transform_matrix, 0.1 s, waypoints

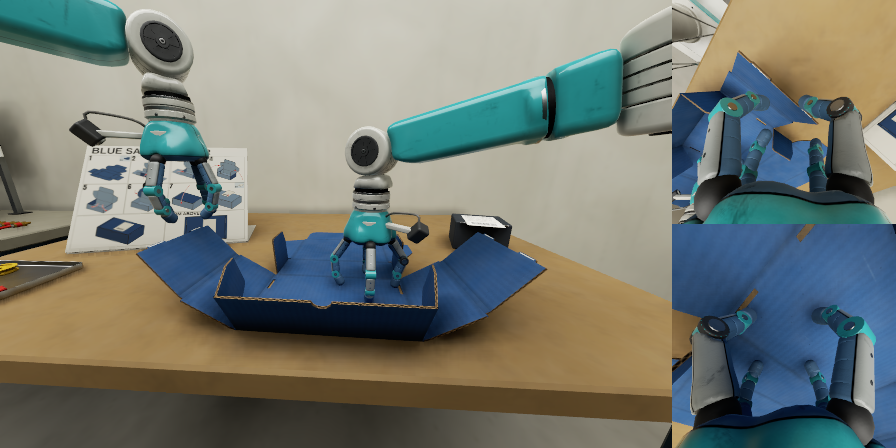R 528 -55 15, 0 1 -100, 8 100 1, 79, tips 0 -46 124, 47 0 123, 0 46 123, -47 0 123. L 514 235 141, 0 1 -100, 9 100 1, 47, tips 0 30 124, 30 0 123, 0 -30 123, -60 0 129. Base. Head 0 14. Camera 169 0 207, 97 0 -25, 0 -100 0
right matrix: -0.997 0.081 -0.001 0.528 0.081 0.997 0.006 -0.055 0.002 0.006 -1.000 0.015; gripper: 0.079; thumb: 0.000 -0.046 0.124; index: 0.047 0.000 0.123; middle: 0.000 0.046 0.123; ring: -0.047 0.000 0.123
left matrix: -0.996 0.092 0.003 0.514 0.092 0.996 0.008 0.235 -0.002 0.008 -1.000 0.141; gripper: 0.047; thumb: 0.000 0.030 0.124; index: 0.030 0.000 0.123; middle: 0.000 -0.030 0.123; ring: -0.060 0.000 0.129
base: 0.000 0.000 0.000
head: 0.001 0.249

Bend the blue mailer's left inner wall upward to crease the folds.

right matrix: -0.997 0.081 -0.006 0.528 0.081 0.997 0.008 -0.055 0.007 0.007 -1.000 0.017; gripper: 0.084; thumb: 0.000 -0.049 0.123; index: 0.043 0.000 0.124; middle: 0.000 0.048 0.123; ring: -0.048 0.000 0.124
left matrix: -0.977 0.213 0.020 0.534 0.213 0.977 0.006 0.216 -0.018 0.011 -1.000 0.141; gripper: 0.046; thumb: 0.000 0.031 0.123; ring: -0.065 0.000 0.127
base: 0.000 0.000 -0.001
